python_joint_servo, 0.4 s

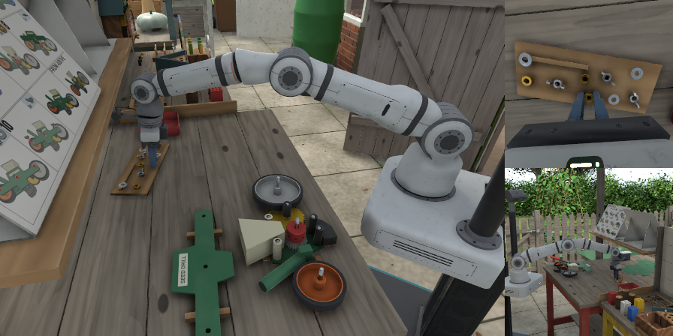R joints -23 65 40 2 69 -20, 767 300 22, 8 6 -100, 67 -74 0, 17. Torso joints 453. Base. Camera 101 865 568, 41 -71 -57, -87 -50 0
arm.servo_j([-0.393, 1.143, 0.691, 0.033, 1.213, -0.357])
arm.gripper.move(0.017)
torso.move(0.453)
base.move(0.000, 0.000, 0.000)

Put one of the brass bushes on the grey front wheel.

arm.servo_j([-0.389, 1.016, 0.796, 0.033, 1.234, -0.361])
arm.gripper.move(0.000)
